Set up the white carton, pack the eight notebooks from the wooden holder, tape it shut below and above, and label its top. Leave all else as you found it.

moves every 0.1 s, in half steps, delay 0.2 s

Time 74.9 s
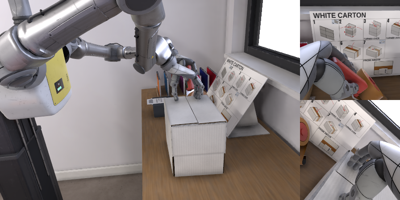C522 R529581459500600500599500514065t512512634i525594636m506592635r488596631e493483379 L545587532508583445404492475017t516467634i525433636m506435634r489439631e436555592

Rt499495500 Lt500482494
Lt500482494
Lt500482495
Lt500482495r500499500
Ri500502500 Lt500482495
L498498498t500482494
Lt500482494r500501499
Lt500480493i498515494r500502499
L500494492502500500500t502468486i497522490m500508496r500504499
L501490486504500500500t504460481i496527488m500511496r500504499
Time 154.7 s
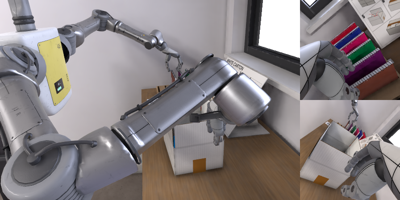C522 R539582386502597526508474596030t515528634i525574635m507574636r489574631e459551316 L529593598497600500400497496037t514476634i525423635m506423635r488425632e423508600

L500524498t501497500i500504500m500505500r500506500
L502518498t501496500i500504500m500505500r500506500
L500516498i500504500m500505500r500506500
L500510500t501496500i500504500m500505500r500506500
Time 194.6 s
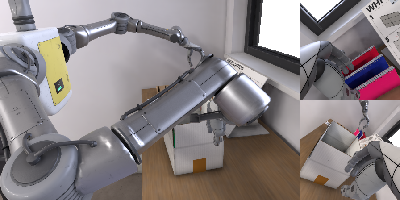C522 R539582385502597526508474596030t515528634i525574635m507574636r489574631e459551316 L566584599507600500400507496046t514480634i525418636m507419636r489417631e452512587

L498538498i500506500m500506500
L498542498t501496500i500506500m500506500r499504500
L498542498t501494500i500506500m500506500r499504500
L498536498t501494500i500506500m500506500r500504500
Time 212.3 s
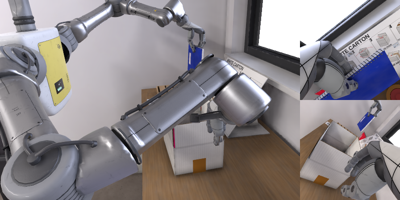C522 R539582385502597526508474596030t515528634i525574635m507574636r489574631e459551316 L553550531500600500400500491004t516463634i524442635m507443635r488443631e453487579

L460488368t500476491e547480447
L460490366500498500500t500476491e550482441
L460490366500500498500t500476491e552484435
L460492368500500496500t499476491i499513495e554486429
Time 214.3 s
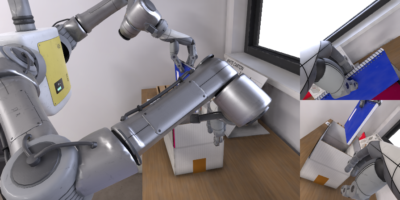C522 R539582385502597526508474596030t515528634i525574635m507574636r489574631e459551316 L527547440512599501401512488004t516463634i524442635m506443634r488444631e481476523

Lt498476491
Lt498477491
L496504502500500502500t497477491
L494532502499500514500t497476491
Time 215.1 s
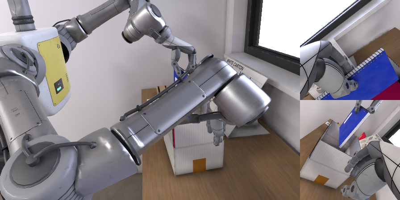C522 R539582385502597526508474596030t515528634i525574635m507574636r489574631e459551316 L526559441496600499401496489004t516463634i524442635m506443634r488444631e485483524

L486576501496500528500t497476491e518548497
L486572501495500524500t496476491
L488570501497500522500t496477491
L488570501497500522500t496477491
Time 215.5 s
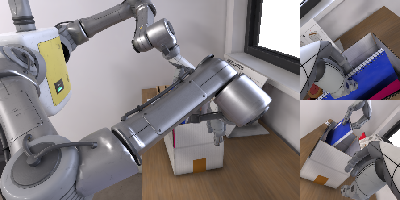C522 R539582385502597526508474596030t515528634i525574635m507574636r489574631e459551316 L522578440472596497405472489004t516463634i524442635m506443634r488444631e488493523

L488566501497500520500t496476491
L490542503497500512500t496476490m500506497
Lt496476490i499512495
L496496502500500500500t496475490
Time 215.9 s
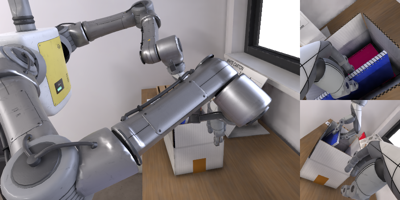C522 R539582385502597526508474596030t515528634i525574635m507574636r489574631e459551316 L520589440461592495409461490004t516463634i524443635m506443634r488444631e491503522

Lt496475490i499511496
L500500502500500498500t496481493i498508497m500504498r500501500
L514508503501500490500t499493498i499502499m500501499
L526514506501500482500t500501500i499500500m499500500r500500499
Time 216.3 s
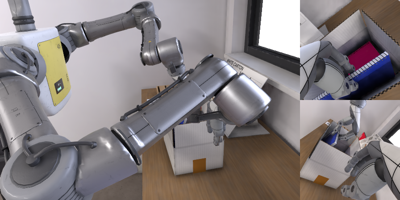C522 R538582385502597526508474596030t515528634i525574635m507574636r489574631e459551316 L520589440462592496408461490004t516464634i525443635m506443634r488443631e491503522

L530518506503500478500i500499500m500499500r500500499
L530522506503498476500r500499500e503512490
L530526506502498472500t500500499i500499500m500499500r500499500
L526526504502500470500t500502500i500497500m500497500r500497500
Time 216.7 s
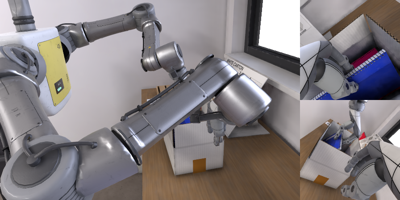C522 R539582385502597526508474596030t515528634i525574635m507574636r489574631e459551316 L527593441475597497404475489008t516466634i525441635m506441634r488442631e492506521

L518522505504500466500t499505500i500491500m500491500r500491500
L510516503504500464500t499508500i500486499m500487500r501485499
L506514502504500462500t498511499i500484498m500487501
L504504502504500466500t498511500i499483498m500488501r500488500
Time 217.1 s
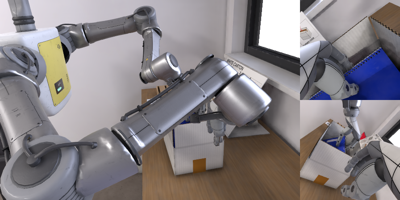C522 R539582385502597526508474596030t515528634i525574635m507574636r489574631e459551316 L533598441498600500401498489024t515471634i525431635m506432634r488432631e492510520

L500462502501500490500i499488500m500491501r500491500e498478496
L494418502497500518500t500502500i500497501m500494500r500491500e489432513
L497398508496500532500t500499500i501502502r500496500e483418521
L499402518496500534500i501504501r500499500e482430525
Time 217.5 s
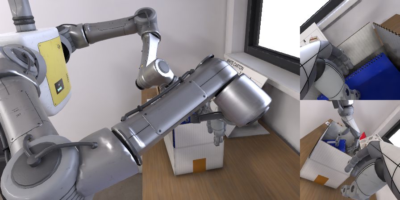C522 R539582385502597526508474596030t515528634i525574635m507574636r489574631e459551316 L534591442506600501401506489049t513482634i524415635m506419636r489418631e492506520

L508418540496500526500i500502500r500502500e480446535
L520436563497500514500e477458552
L532458590
L539476612500500500500
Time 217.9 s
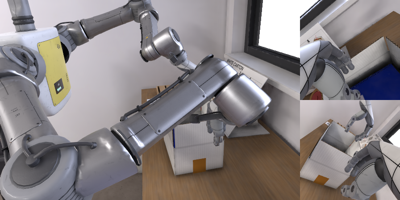C522 R539582385502597526508474596030t515528634i525574635m507574636r489574631e459551316 L536575449488599498401488489046t513481634i525418635m506418635r489417631e487493529

L542486622502500498500
L544486624502500496500e471502574
L544486622e468500568
L543486620500500496500e468504564
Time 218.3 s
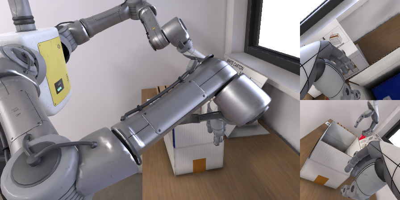C522 R539582385502597526508474596030t515528634i525574635m507574636r489574631e459551316 L545571473489599499401489489046t513481634i525418635m506418635r489418631e481492546

L544486622500500496500e468508560
L542488624502500496500e469510554
L540490624502500494500e469510550
L536490624500500492500e469510548
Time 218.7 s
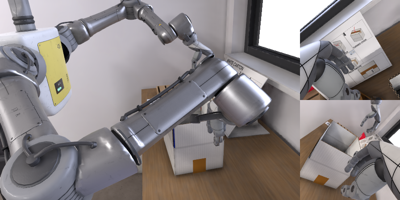C522 R539582385502597526508474596030t515528634i525574635m507574636r489574631e459551316 L555568498491600499401491489046t513481634i525418635m506418635r489418631e473493560

L532490624501500488500
L528492625501502484500
L524496627501502482500
L522498627503502480500e459522547
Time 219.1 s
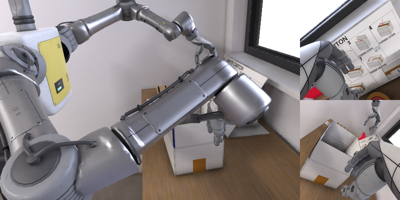C522 R539582385502597526508474596030t515528634i525574635m507574636r489574631e459551316 L563567524499600499400499490046t513481634i525418635m506418635r489418631e465495572

L520500627503504480500e459520543
L520500625501504480500e464526538
L520498627501502480500e470526532
L520498627501502480500e474524526
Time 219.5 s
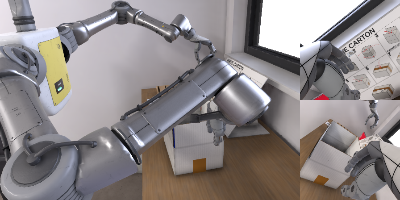C522 R539582385502597526508474596030t515528634i525574635m507574636r489574631e459551316 L569567551512599500401512493046t513481634i525418635m506418635r489418631e456499582

L520500625501502480500e479528521
L522502623503502480500e491526513
L527514609503502482500
L534528592501502486500
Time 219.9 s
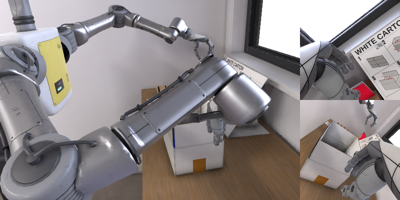C522 R539582385502597526508474596030t515528634i525574635m507574636r489574631e459551316 L574567578526597501403526495046t513481634i525418635m506418635r489418631e450504587

L540544570500502492500
L548548555502500496500e569544454
L553552543
L550562537
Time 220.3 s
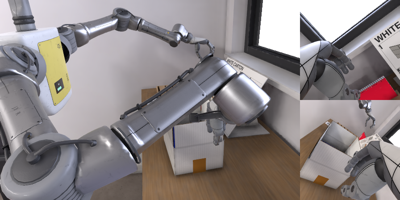C522 R539582386502597526508474596030t515528634i525574635m507574636r489574631e459551316 L583575594532595500405532497046t513481634i525418635m506418635r489418631e459510582

L529548522
L506526506500498500500
hold
hold
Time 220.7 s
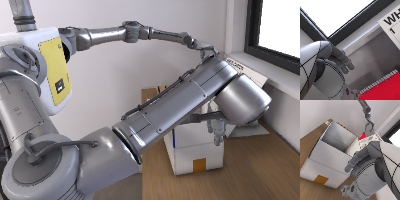C522 R539582386502597526508474596030t515528634i525574635m507574636r489574631e459551316 L590585600532595501405532496046t513481634i525418635m506418635r489418631e468525575

L496496494500500500500
hold
L496508496t501497500i500502500m500503500r500503500
L494522496t501495500i500504500m500505500r500505500
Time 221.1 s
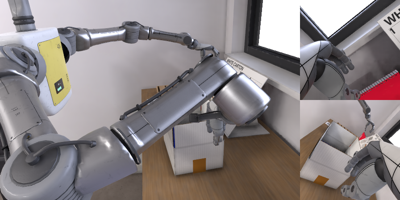C522 R539582385502597526508474596030t515528634i525574635m507574636r489574631e459551316 L590584600532595501405532496046t513481634i525418635m506418635r489418631e468525574

L494534496t501495500i500504500m500505500
L494542496t501496500i500504500m500505500r500505500
L496544496t501496500i500504500m500505500r500504500
L496536498t501496500i500504500m500505500r500504500
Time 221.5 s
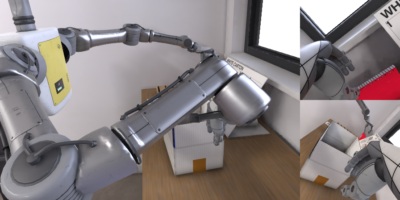C522 R538582385502597526508474596030t515528634i525574635m507574636r489574631e459551315 L590591600532595501405532496036t514475634i525423635m506424635r489423631e469530573

L496530496t501496500i500504500m500505500r500504500
L496520496t501496500i500504500m500505500r500504500
L498516494t501496500i500504500m500505500r500504500
L498508498t501496500i500504500m500505500r500504500
